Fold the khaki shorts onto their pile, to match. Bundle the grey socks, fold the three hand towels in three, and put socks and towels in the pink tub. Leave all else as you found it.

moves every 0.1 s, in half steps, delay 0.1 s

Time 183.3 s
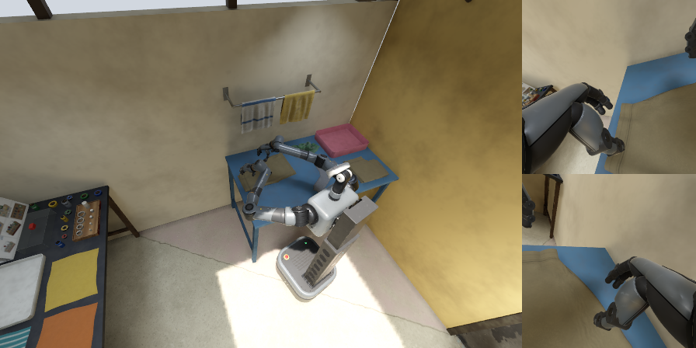C549 R520835590494600494412498547060t517509624i527585625m506585624r484585621e627799547 L494835541501599511588504453060t517492624i527415625m506415625r484415621e500799434

R485500481 L505500471497492495500
R497500495
R501500502
hold
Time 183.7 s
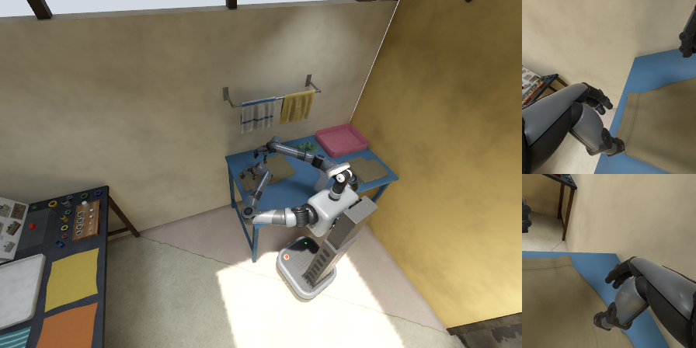C549 R516835584496599491409500541060t517509624i527585625m506585624r484585621e622797544 L495835534504599510591500459060t517492624i527415625m506415625r484415621e499798429

hold
R503500501
R504500502 L504500502 B500500502
R504500502 B501500504
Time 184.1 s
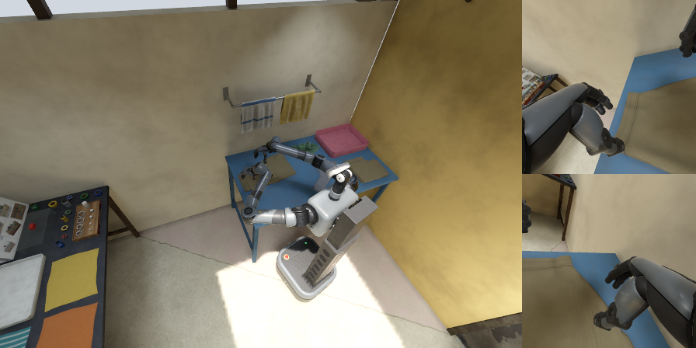C549 R516835585496599491409500541060t517509624i527585625m506585624r484585621e623797545 L495835534504599510591500459060t517492624i527415625m506415625r484415621e499798429

R506500501 L504500502500502500500 B501500506
R507500503500502500500 L505502504 B501500508
R510498505 L508500505500502500500 B501500509
R516498506500502500500 L510498508500502500500 B501500511
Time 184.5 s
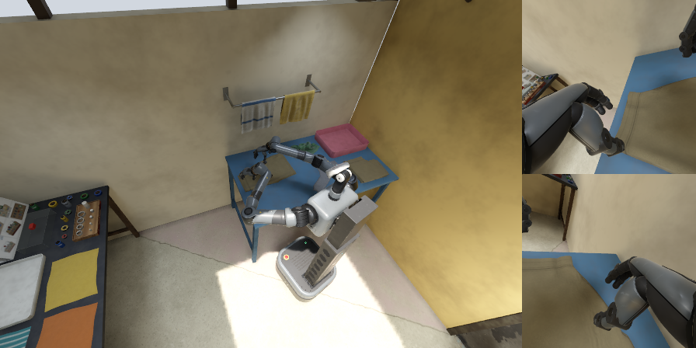C549 R515835584496599490409500541060t517509624i527585625m506585624r484585621e622798545 L494835533504599510591500459060t517492624i527415625m506415625r484415621e499799428

R521500510500504500500 L513500513500504500500 B502500512
R524500511500504500500e526500514 L517500515500504500500 B502500513
R527500516500504500500 L519500519500504500500 B502500513
R530500516500504500500 L520500520500504500500 B502500515
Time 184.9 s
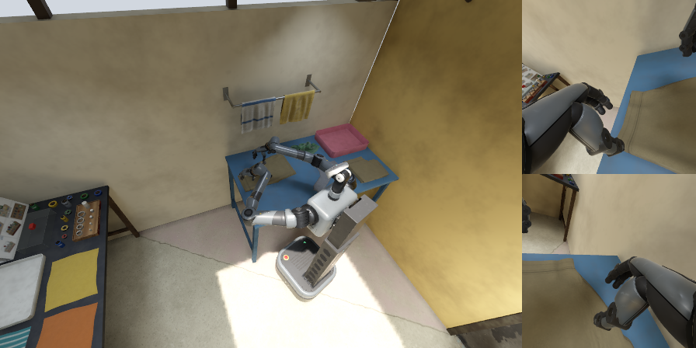C549 R513835583496599490408500540060t517509624i527585625m506585624r484585621e622799548 L493835531504599510592500460060t517492624i527415625m506415625r484415621e500799427

R533500517500506500500 L521498522500506500500e501494521 B503500516
R534500519500506500500 L523500521500506500500 B503500518
R535500520500506500500 L525500524500506500500 B503500519
R539500520499506498500 L527500527500506500500 B502500520
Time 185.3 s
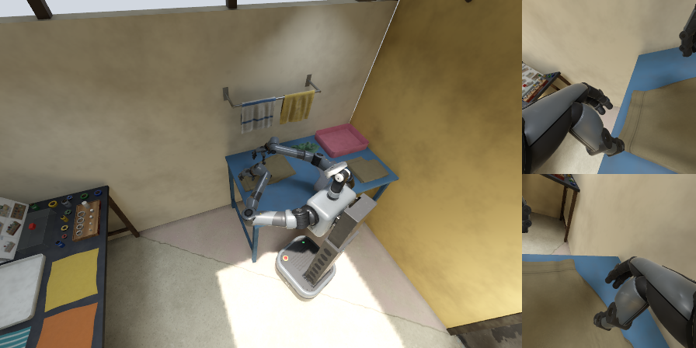C549 R512835582496599491408500539060t517509624i527585625m506585624r484585621e623800552 L492835531504599510592500461060t517492624i527415625m506415625r484415621e500799426

R543498522500508500500 L529498529500508500500 B503500520
R545498525500508500500 L531498530500508500500 B503500520
R547500529500508500500 L532500531500508500500 B503500521
R547502529499508498500 L532502534500508500500 B503500523
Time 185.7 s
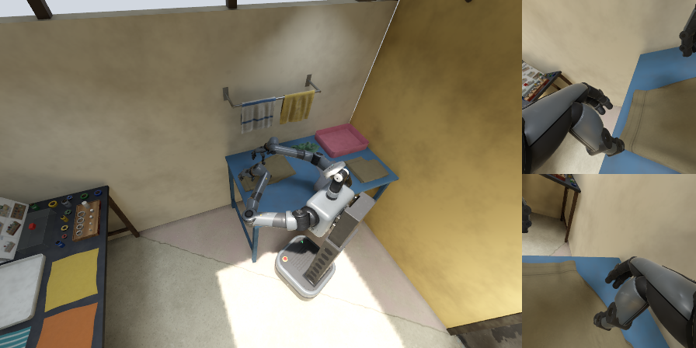C549 R511835581496599491408500538060t517509624i527585625m506585624r484585621e623802556 L492835530504599509592500462060t517492624i527415625m506415625r484415621e501800426

R548500526499508498500 L532498534500508500500 B504500524
R548498526500508500500 L533498533500508500500 B504500524
R550500529500508500500 L535500535500510500500 B503500523
R554500532500510500500 L537500538503510501500 B503500523
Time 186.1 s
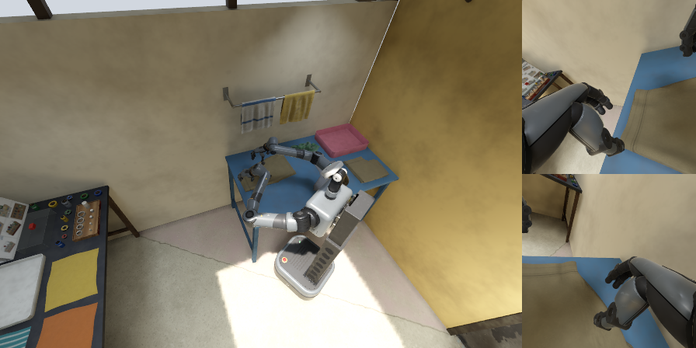C549 R510835581496599490407500538060t517509624i527585625m506585624r484585621e623804560 L491835529504599509593500463060t517492624i527415625m506415625r484415621e502801425

R557498532500510500500e552496514 L540500539503510501500e506496532 B504500524
R556498531500510500500 L538500537500510500500 B504500525
R551500531500508500500 L534500538500510500500 B503500525
R551500531499508498500 L537500538500510500500 B503500524
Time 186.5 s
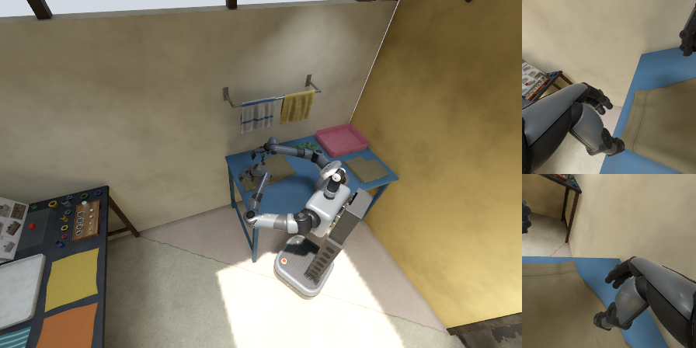C549 R510835581495599490407499538060t517509624i527585625m506585624r484585621e624804564 L491835529504599510593500462060t517492624i527415625m506415625r484415621e503800424

R556498531499510498500 L540498539500510500500 B504500524
R557500532500510500500 L538500540500510500500 B504500523
R554502532502510499500 L535500539500508500500 B503500523
R551500531500510500500 L537498538500508500500 B503500523
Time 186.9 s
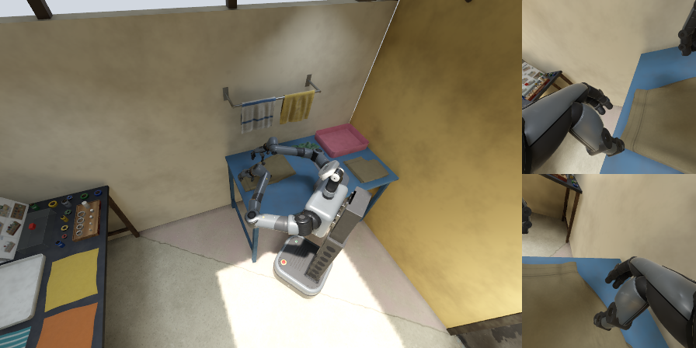C549 R510835581496599490407500538060t517509624i527585625m506585624r484585621e624803567 L491835529504599509593500462060t517492624i527415625m506415625r484415621e505801425

R552498528500508500500 L537498535502510499500 B504500523
R550498529500508500500 L535500535502510499500e507494526 B504500522
R548502530499508498500 L533502536500508500500 B503500521
R547500529499508498500 L533500536500508500500 B502500519
